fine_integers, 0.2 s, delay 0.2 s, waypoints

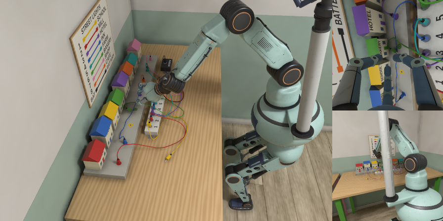R 603 85 905, 66 -33 -67, -42 58 -70, 28, tips 0 -22 146, 19 11 146, -19 11 146. Base. Camera 331 1077 1790, 11 -71 -69, -99 -13 -2
60322,8542,90463,-9243,22840,-8239,2826,0,-2221,14634,1935,1131,14618,-1885,1089,14637,0,0,0

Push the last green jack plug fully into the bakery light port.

60057,9530,88784,-12904,20359,-10218,2733,0,-2167,14634,1940,1140,14613,-1882,1078,14632,30,0,1
